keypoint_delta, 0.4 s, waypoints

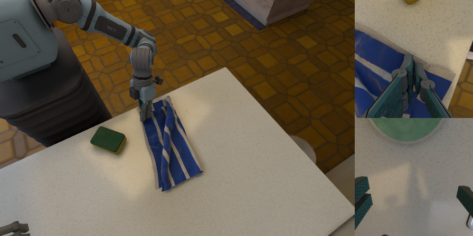R -453 600 -36, 0 100 0, -85 0 -52, 120. L -136 670 394, -9 94 -33, -71 18 68, 1. Camera 678, -1 87 49, 100 1 0

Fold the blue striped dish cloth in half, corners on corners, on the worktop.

R500500500504500503496500498 L497480519500498497493499502
